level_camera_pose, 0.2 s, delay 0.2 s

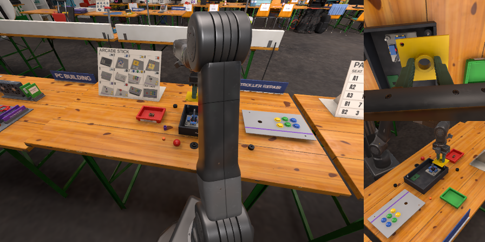R 65 420 674, 0 100 1, 17 -1 98, 33. Base. Camera 569, 0 67 74, 100 0 0
R516605418500600501517499598033 B500500500

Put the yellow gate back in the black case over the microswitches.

R516606403500600500517500598023
